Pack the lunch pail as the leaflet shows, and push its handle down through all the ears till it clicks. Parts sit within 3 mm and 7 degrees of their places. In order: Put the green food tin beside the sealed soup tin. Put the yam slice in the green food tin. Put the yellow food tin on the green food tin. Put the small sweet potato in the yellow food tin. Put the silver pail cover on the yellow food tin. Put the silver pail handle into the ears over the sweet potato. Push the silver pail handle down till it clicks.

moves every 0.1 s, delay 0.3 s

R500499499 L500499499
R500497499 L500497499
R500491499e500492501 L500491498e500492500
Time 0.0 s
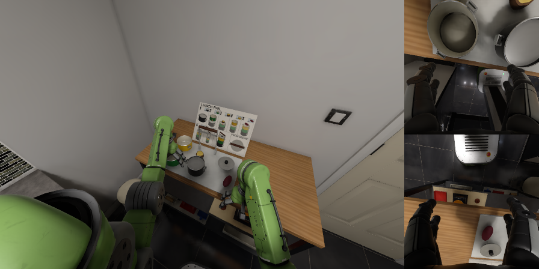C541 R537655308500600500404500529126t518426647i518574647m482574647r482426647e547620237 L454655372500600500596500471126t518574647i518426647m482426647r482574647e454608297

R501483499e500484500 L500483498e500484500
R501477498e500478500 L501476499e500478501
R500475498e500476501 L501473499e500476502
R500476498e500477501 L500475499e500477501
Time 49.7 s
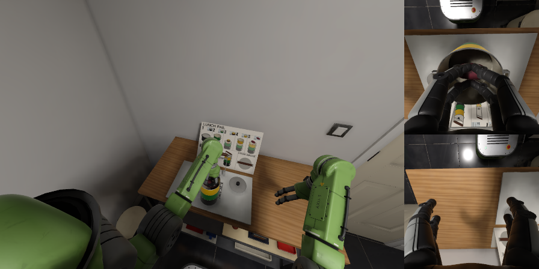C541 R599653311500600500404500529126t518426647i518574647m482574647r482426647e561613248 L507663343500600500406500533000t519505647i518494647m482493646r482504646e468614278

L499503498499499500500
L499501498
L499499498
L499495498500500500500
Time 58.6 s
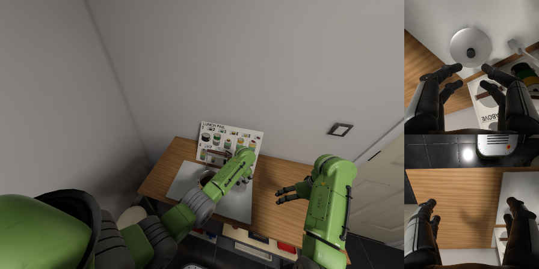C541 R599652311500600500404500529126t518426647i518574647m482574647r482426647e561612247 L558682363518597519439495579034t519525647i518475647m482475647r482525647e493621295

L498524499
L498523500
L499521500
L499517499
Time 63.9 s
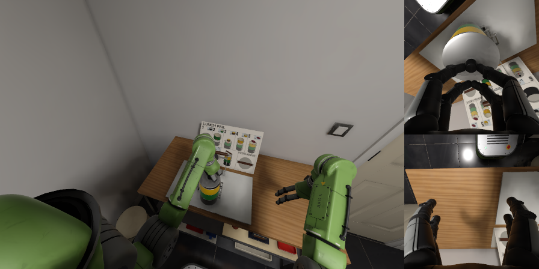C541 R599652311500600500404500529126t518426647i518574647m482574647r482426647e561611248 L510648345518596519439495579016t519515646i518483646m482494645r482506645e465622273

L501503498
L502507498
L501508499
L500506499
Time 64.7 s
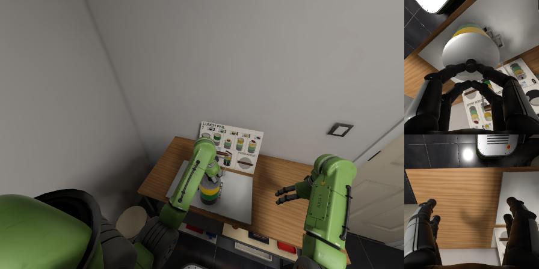C541 R599652311500600500404500529126t518426647i518574647m482574647r482426647e561611248 L511651345518597519439496579016t519515646i518483646m482494645r482506645e464624273

Lt500494498i500510496m500508496r500492496
Lt500498499i500503499m500503499r500497499
Lt500501500i500499500m500499500r500501500
Lt500501500i500498500m500499500r500501500
Lt500502500i500498500m500498500r500502500
Lt500502500i500497501m500498500r500502500
Lt500506500i500494501m500493500r500507500
Lt500508500i500488501m500485501r500516501
Lt500506500i500486501m500485501
Lt500502500i500486501r500511501
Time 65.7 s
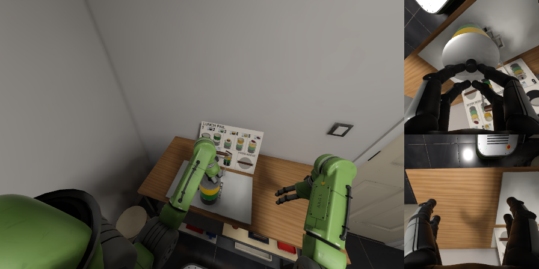C541 R599652311500600500404500529126t518426647i518574647m482574647r482426647e561611248 L511652345518597519439496579021t519518646i518481646m482492646r482508646e464624273

Li500489501r500505500
Li500491501
Lm500499500
Li500495501
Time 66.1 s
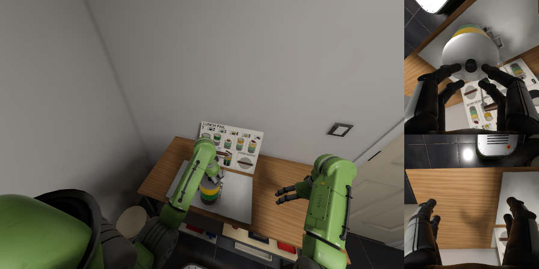C541 R599652311500600500404500529126t518426647i518574647m482574647r482426647e561611248 L511651345518597519439496579038t519525647i518471646m482477647r482523647e465624273

hold
Li500497501
hold
L500499499i500498501
L500490500501501500500
L500481502502503500500i500499501
L501483507506508501500i500504500
L502491513509512503500i500507500
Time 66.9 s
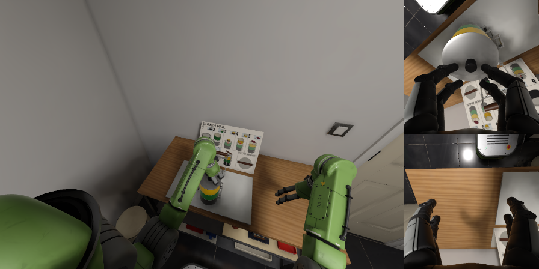C541 R599652311500600500404500529126t518426647i518574647m482574647r482426647e561611248 L511651345518597519440496580042t519525647i518467647m482475647r482525647e465623273

L503496516511514504500i500508499
L504497517512515504500
L504497516512515504500
L503497516512514505500
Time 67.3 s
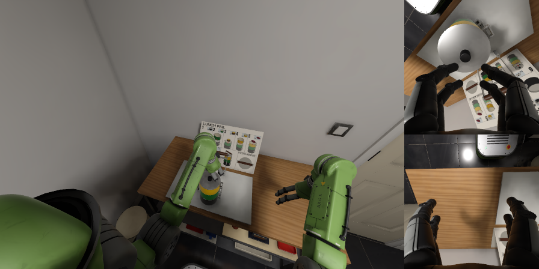C541 R599652311500600500404500529126t518426647i518574647m482574647r482426647e561611248 L512645350518595526451486586038t519525647i518470647m482475647r482525647e466624276

L503497516512514506500
L503497516512514506500
L503497516512514506500
L503497517512514506500
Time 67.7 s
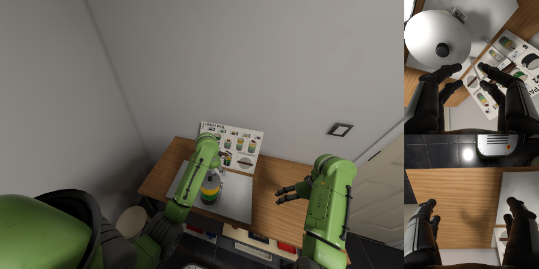C541 R599652311500600500404500529126t518426647i518574647m482574647r482426647e561611247 L513644358518591538473468591034t519525647i518474646m482475647r482525647e468628278

L503497517512513507500
L503497516512512508500
L503497515512512508500
L503498514511512507500
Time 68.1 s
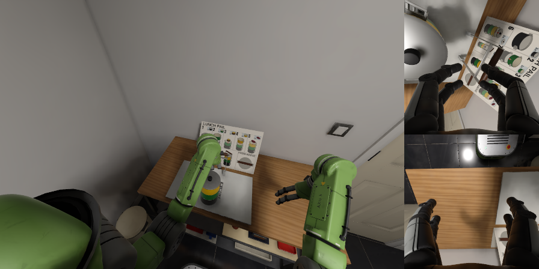C541 R599652311500600500404500529126t518426647i518574647m482574647r482426647e561611248 L515643365519586547493453588034t519525647i518474646m482475647r482525647e469630279

L502498511509509506500
L501498507506505504500
L500499503504503502500
L499499501
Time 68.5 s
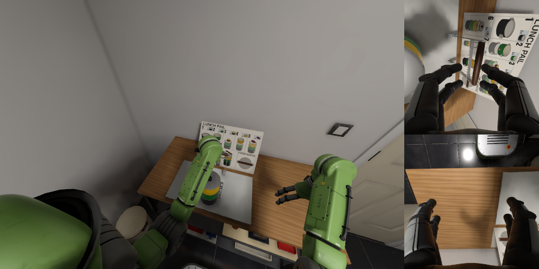C541 R599652311500600500404500529126t518426647i518574647m482574647r482426647e561611247 L517642372519579558516439578034t519525647i518474646m482475647r482525647e470633280

hold
hold
hold
L501506504
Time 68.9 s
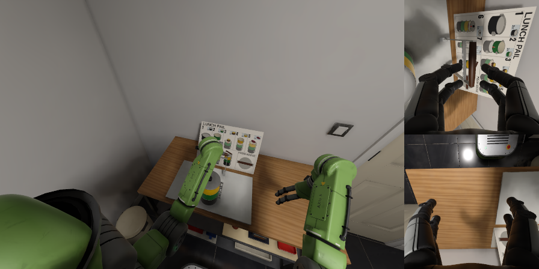C541 R599652311500600500404500529126t518426647i518574647m482574647r482426647e561611247 L517642375519576562523436573034t519525647i518474646m482475647r482525647e470634280

L503512510
L503515512
L503515512500501500500
L502513510
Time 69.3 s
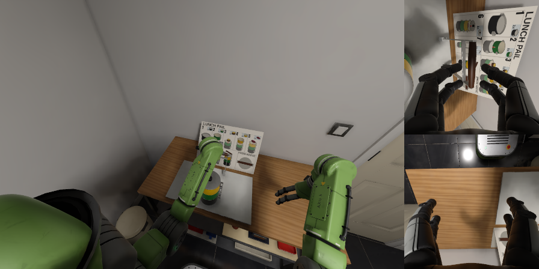C541 R599652311500600500404500529126t518426647i518574647m482574647r482426647e561611248 L518644377519576562522436573034t519525647i518474646m482475647r482525647e470634281

L501511508500500500500
L501506504
hold
hold
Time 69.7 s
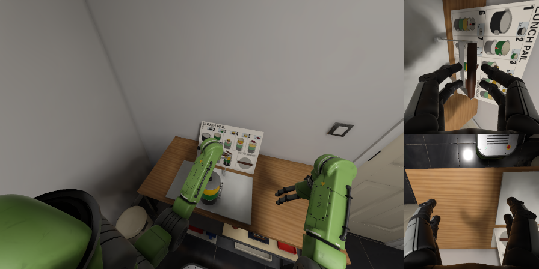C541 R599652311500600500404500529126t518426647i518574647m482574647r482426647e561611247 L519650382519577561523436573034t519525647i518474646m482475647r482525647e471634283

Lt500497500i500502500m500503500r500497500
L499499499t500495500i500504500m500505500r500495500
Lm500505500
Lt500495500i500504500m500505500r500495500
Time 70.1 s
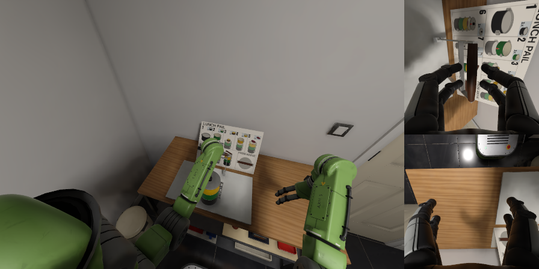C541 R599652311500600500404500529126t518426647i518574647m482574647r482426647e561611247 L520651383519577561523436573033t519524647i518475646m482476647r482524647e471634284

Lt500495500i500504500m500505500r500495500
Lt500495500i500504500m500505500r500495500
Lt500495500i500504500m500505500r500495500
Lt500501500i500504501m500501500r500495500
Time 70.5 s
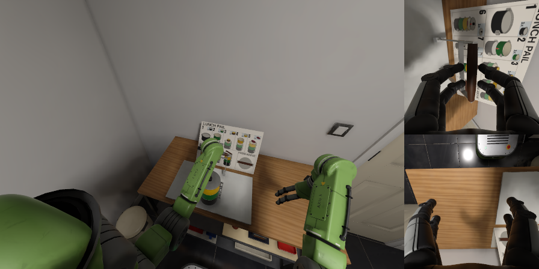C541 R599652311500600500404500529126t518426647i518574647m482574647r482426647e561611247 L520651383519577561523436573024t519519647i518479646m482481647r482519647e471634284

Lt500501500i500504501r500500499
Lt500492497i500508497m500511496r500490496
Lt500479491i500526487m500529486r500472486
Lt500468483i500540474m500543473r500458473
Lt500467480i500543470m500546468r500455469
Li500543470
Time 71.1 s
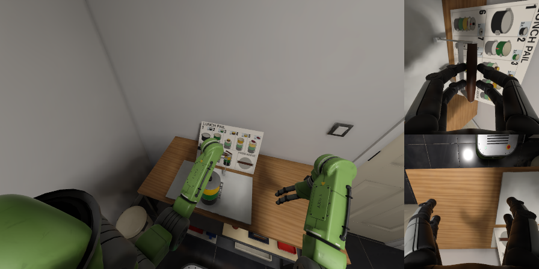C541 R599652311500600500404500529126t518426647i518574647m482574647r482426647e561611247 L520651383519577561523436573017t519516647i518483647m482483647r482516647e471634284

hold
Lm500546468r500457470
hold
L499497499
L499488499
L499476499
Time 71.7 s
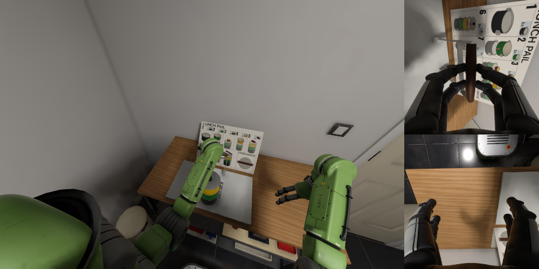C541 R599652311500600500404500529126t518426647i518574647m482574647r482426647e561611247 L519651383519577561523436573012t519513646i518484646m482485646r482513646e471634284

L499463498
L498455495501500500500
L495454487502500499500
L492457477504500498500
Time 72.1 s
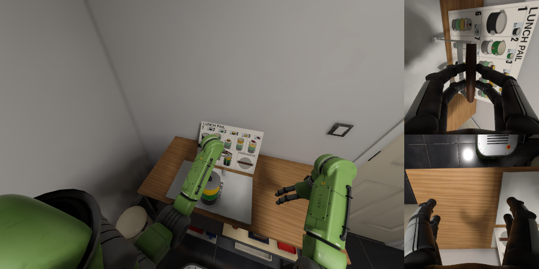C541 R599652311500600500404500529126t518426647i518574647m482574647r482426647e561611247 L519642382519577561523436573012t519513646i518484646m482485646r482513646e473631286

L489463467505500497500
L487468460504500498500
L486471458502500499500
L486472458
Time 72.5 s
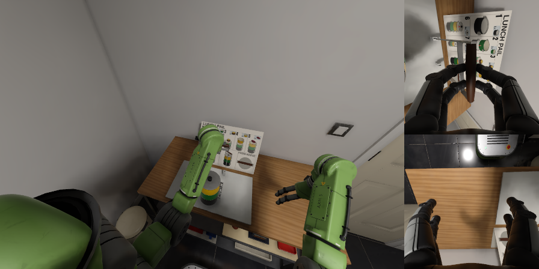C541 R599652311500600500404500529126t518426647i518574647m482574647r482426647e561611247 L517625375521573565522432570012t519513646i518484646m482485646r482513646e473628285

L487472459
L488472460497500501500e499487490
L488473461495500503500
L489478466495500503500
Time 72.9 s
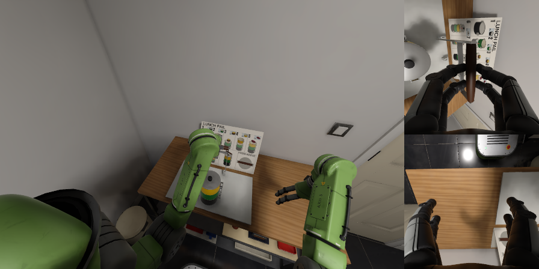C541 R599652311500600500404500529126t518426647i518574647m482574647r482426647e561611248 L511611356522570567520429568012t519513646i518484646m482485646r482513646e469626275

L492493478496500502500e492487488
L496507490e493498490
L498510496
hold
